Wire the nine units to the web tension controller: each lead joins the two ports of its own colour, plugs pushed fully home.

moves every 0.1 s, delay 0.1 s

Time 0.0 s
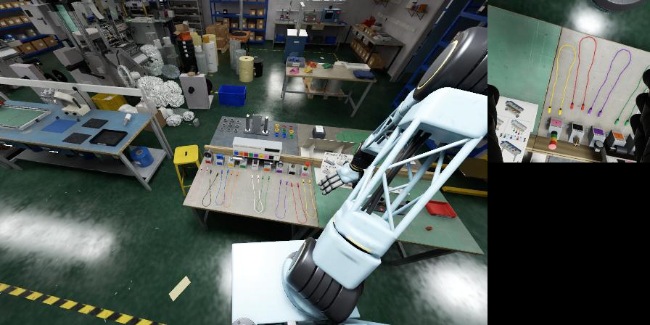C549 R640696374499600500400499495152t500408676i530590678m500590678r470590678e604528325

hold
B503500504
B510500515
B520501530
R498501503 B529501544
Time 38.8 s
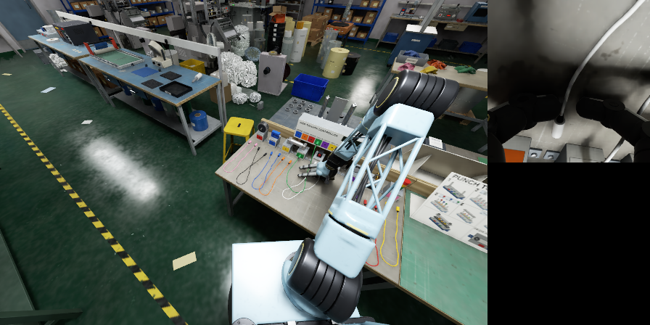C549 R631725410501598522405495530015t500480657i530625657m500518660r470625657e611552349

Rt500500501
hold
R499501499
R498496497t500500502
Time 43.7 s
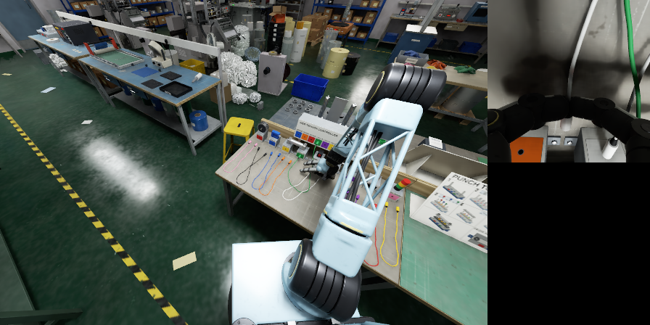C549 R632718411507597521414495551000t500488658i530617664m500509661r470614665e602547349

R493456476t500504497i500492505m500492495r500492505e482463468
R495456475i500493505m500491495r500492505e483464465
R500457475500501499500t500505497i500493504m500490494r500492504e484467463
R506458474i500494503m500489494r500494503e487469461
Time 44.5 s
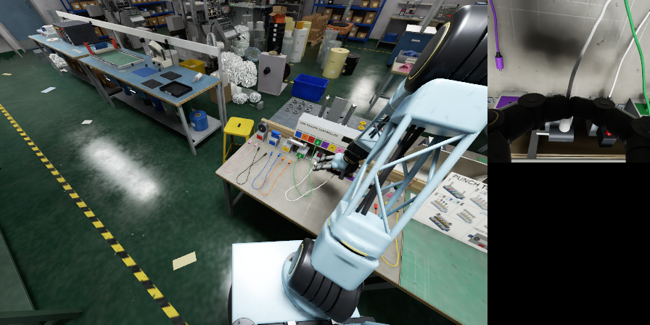C549 R636684390508597525415494552000t500488658i530602673m500508661r470598675e592521320

R543489501i500496502
R541496518500500499500i500497501m500489493
R534503529t500505497m500490494r500499501
R526505532m500491495
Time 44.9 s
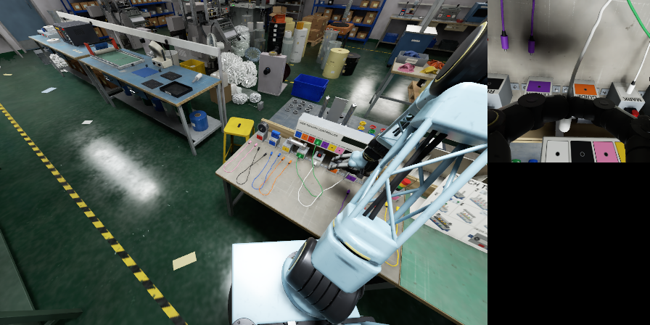C549 R653678389509596525414494551000t500488658i530596676m500508661r470595676e599521316

R519505526t500504497m500492495
R513505519t500503498i500502500m500494496r500501499
R506503509i500504498r500503498
Ri500505498r500505497
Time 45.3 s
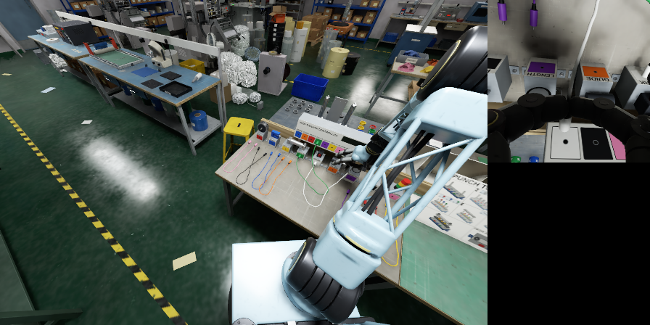C549 R662680400509597524414495551000t500488658i530595676m500508661r470595676e604528324

Ri500505498m500494497r500505498
Ri500504498r500504498
R500500500r500503499
R501500502t500504498m500492496r500501500
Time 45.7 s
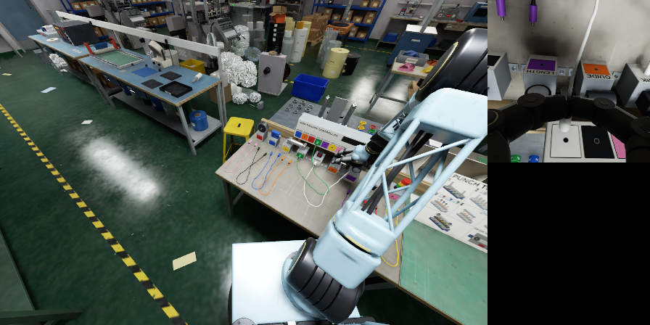C549 R663681401509596525414495551000t500488658i530601674m500508661r470601673e604528324

R501499508501499500500t500505497i500497501m500491495r500498501
R502499511501498500500i500496502r500495502
R504500510i500495502
R505500508i500496502r500496502
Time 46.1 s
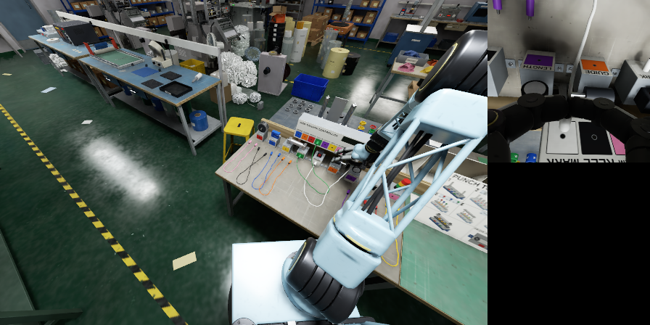C549 R663680404509596526414494550000t500488658i530599674m500508661r470599674e605529325

R505499506
R504499505
R503500505
R504499506
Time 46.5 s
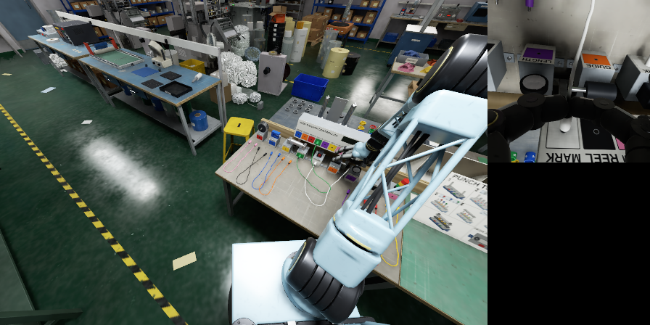C549 R665680406509596526414494550000t500488658i530595676m500508661r470595676e606531327

R504499507t500506496m500489493
R505498508t500507496m500487493
R506498510t500508495m500486491
R505499509t500509494m500484490
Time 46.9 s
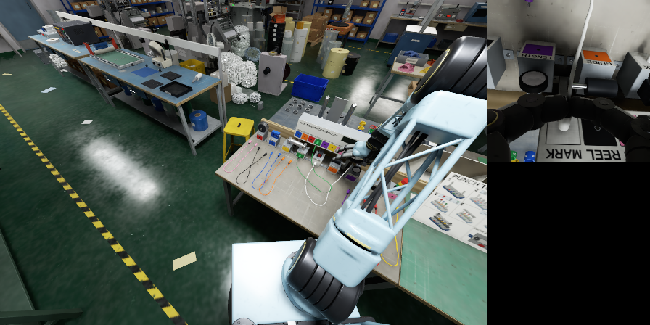C549 R666680409508596526414494550000t500488658i530595676m500508661r470595676e607532328

R505498508501500499500t500510494m500483489
hold
R505497508i500499500
hold
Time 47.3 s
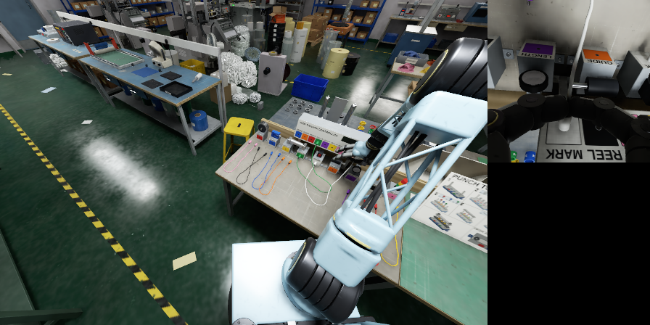C549 R667680409509596526414494550000t500488658i530594676m500508661r470595676e607532328

R504497507t500509494i500501500m500484490r500501499
R502498505t500504497i500512494m500492494r500511494
R501498503t500496499i500522488m500503498r500520488
R500499501t500493500i500522486m500509499r500525484
R499499500t500492500i500516489m500510500r500519487
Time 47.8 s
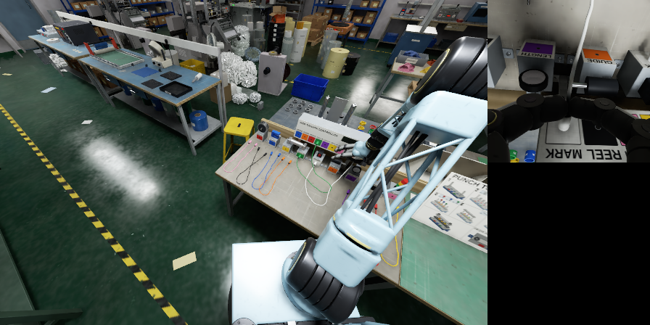C549 R666680409509596527414494550000t500486658i530610668m500510659r470609669e607532328

Ri500511491r500512491
R498498497t500498500m500503501
R497492494
R493487488e488488492
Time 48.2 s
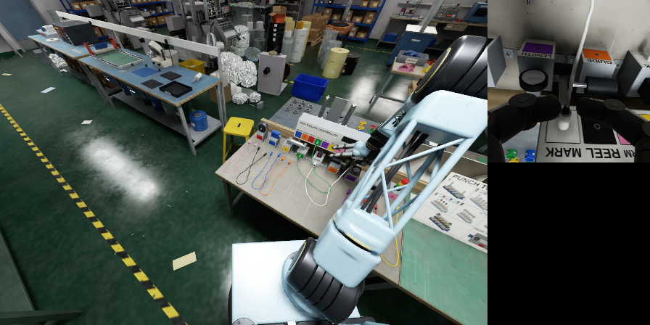C549 R666680408509596526414494550015t500480658i530623658m500518660r470625657e606531327

R487487477499502501500e484484487
R483493467498503501500
R486502459498504501500
R491513457498505501500
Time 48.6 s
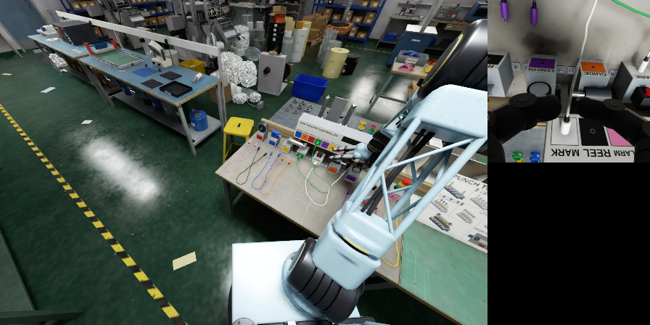C549 R660676397509596525415495553015t500480658i530624657m500518660r470625657e601525322

R500526462498505502500
R508536470498504502500
R512543477498504502500
R511545483498504501500
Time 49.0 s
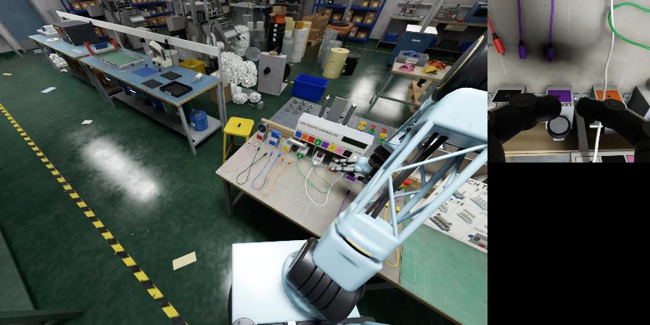C549 R661688382509597522419494558015t500480658i530624657m500518660r470625657e605525318

R511545489
R509541494
R506531499
R503519501
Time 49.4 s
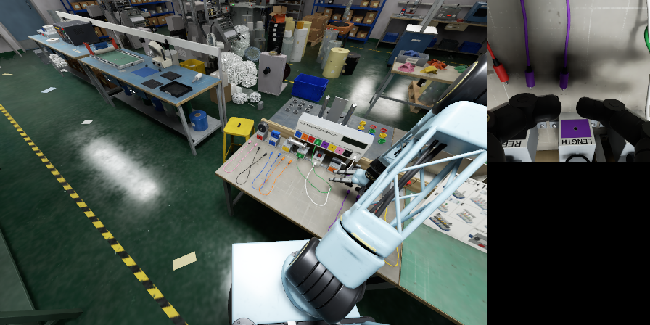C549 R665706378508598520421494561015t500480658i530624657m500518660r470625657e618536323

R500508501500500500500
hold
hold
hold
R499506500
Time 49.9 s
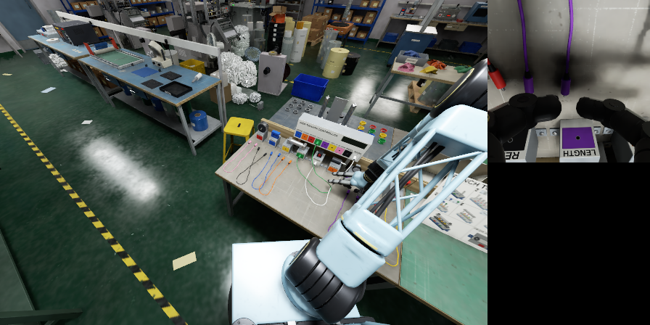C549 R666709378508598520421494561015t500480658i530624657m500518660r470625657e622539324

R499514500
R499523499
R500528498499499500500
R500527498
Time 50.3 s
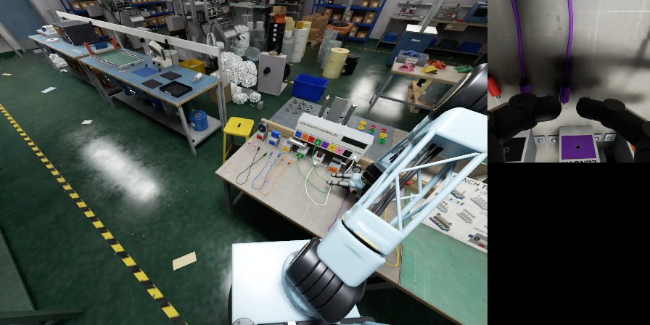C549 R665715378508598520421494561015t500480658i530624657m500518660r470625657e625543326

R499521500
R499514500
R499510500
R500505500
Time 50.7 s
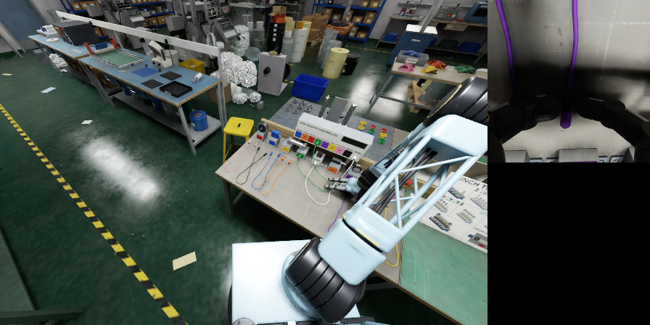C549 R665724378508598519420495560015t500480658i530624657m500518660r470625657e630550329

hold
hold
R500502501t500503501m500496500
Rt500505501m500495500
R500502501m500495500
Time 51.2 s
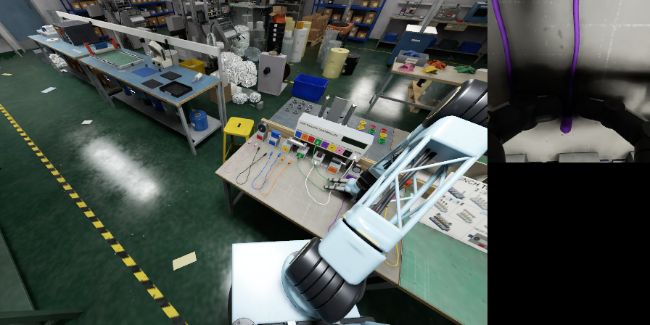C549 R665725378508598519420495560013t500481657i530624657m500517660r470625657e631550330

Rm500495500
Rt500503501m500495500
Rm500495500
Rt500503501m500499500
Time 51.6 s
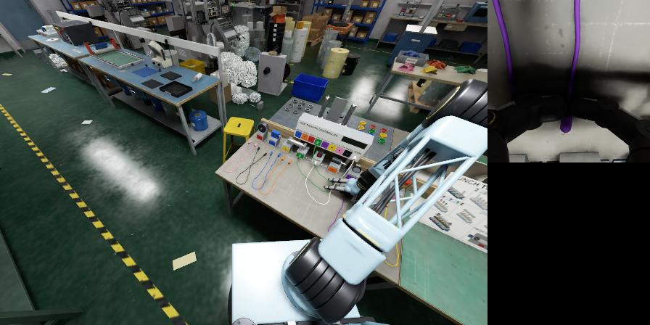C549 R666725378509598519420495560002t500486657i530624657m500511660r470625657e631550330

R499503501t500500499i500499501m500497498r500499501
Rt500502499i500495504m500494497r500496503
R499501500i500493506r500495505
R497495497i500493506r500495504
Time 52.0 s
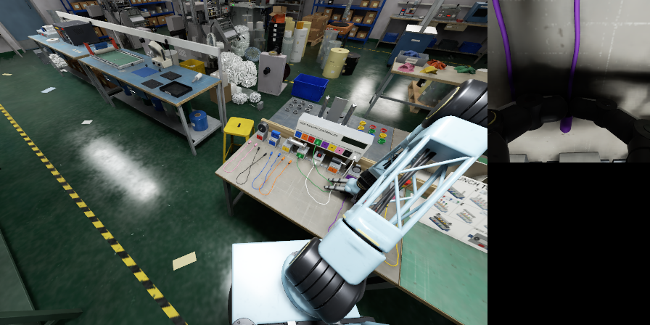C549 R666725378508598519420495560000t500486657i530622659m500510660r470622659e631550330

R495487492i500492506r500493506
R495479484i500495504r500493505
R498474477i500495503r500494505
R500469472i500494504m500496498
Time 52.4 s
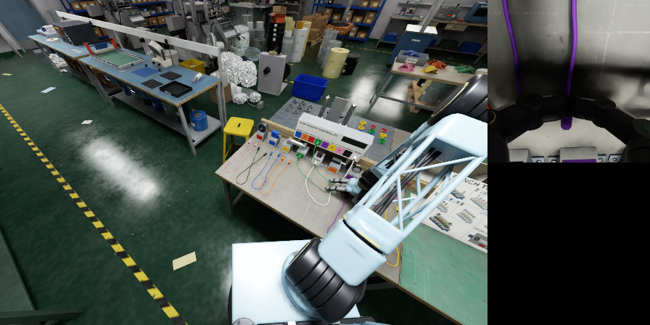C549 R664719373509598519420495560000t500486658i530614665m500509660r470615665e628543323

R500463472500500500500i500494504m500495498r500495503e483468471
R495456482500499500500i500493504r500498501e473465476
R488452495501498499500i500494503e464465482
R480454507r500497502e458469489
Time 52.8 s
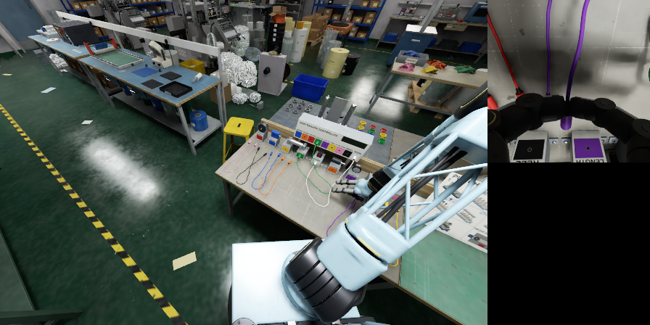C549 R663705364509598520420495560000t500486658i530608670m500509660r470610668e622533314

R474459515500498500500t500503498i500500501r500496502e457474495
R469468523500498500500i500503499r500497502
R465477529500498500500i500503498
R462485533500498500500i500503498r500501499
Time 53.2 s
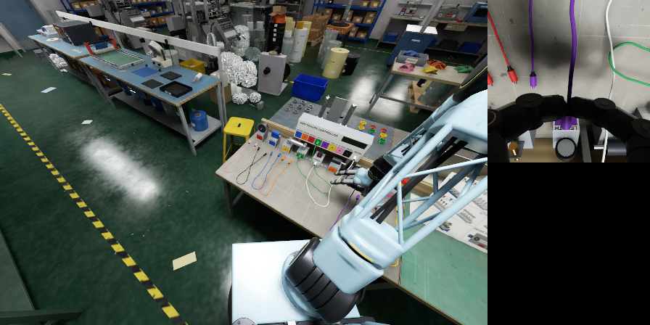C549 R651686371509597522418495557000t500486658i530606671m500509660r470608670e601520312

R462489535501499500500i500501499r500499500
R462491536501499500500t500503499i500498501r500498501
R463491536501498500500i500496502r500496502
R462491536501498499500i500496502r500496502
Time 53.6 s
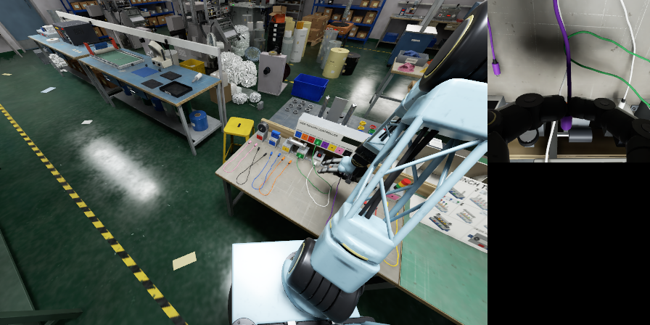C549 R635682386509597523417495555000t500486658i530606670m500509660r470607670e588519318

R463492536501498499500i500497502r500496502
R464492538501498500500
R469493540501498500500i500498501
R484497544i500499500e484510523
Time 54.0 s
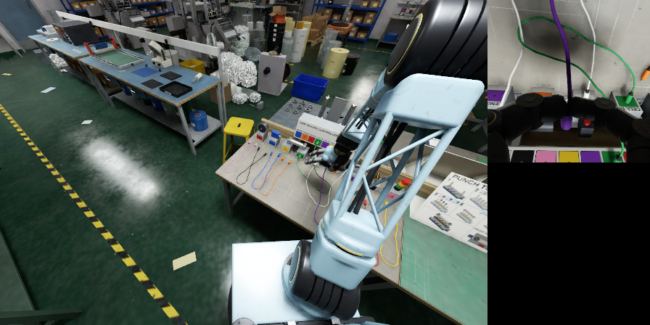C549 R621679400509597524415495553000t500486658i530603672m500509660r470603672e580519323

R499501546e494516528
R514506544500499500500e506519528
R522507537e513519525
R520506527
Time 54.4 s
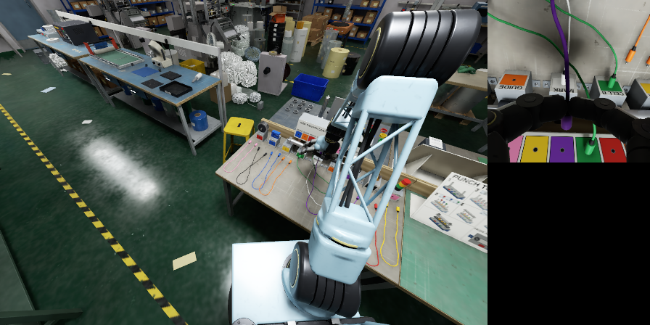C549 R619679418510597524415496552000t500486658i530602672m500509660r470603672e576525334

R514505519
R507502509
hold
R500499500
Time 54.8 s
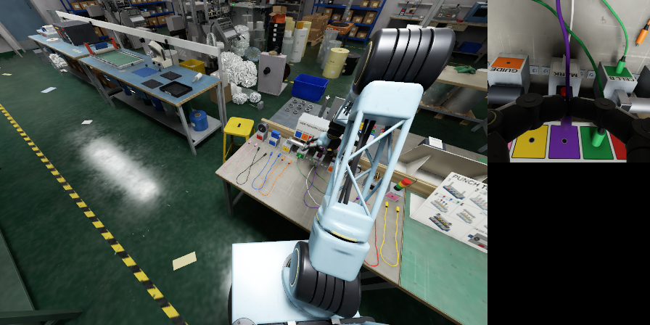C549 R626681427509597524415495552000t500486658i530602672m500509660r470602672e580530340

R500500500501500500500
hold
hold
hold
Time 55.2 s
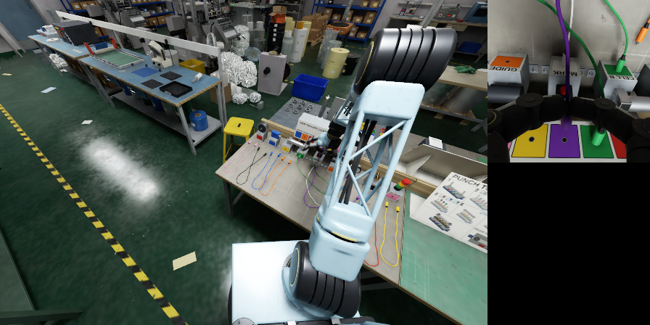C549 R626681427509596525415495552000t500486658i530602672m500509660r470602672e581530340

R503499504501500499500
R505498508i500502499r500502499
R506498509501500499500i500503499r500503499
R505499508i500503498
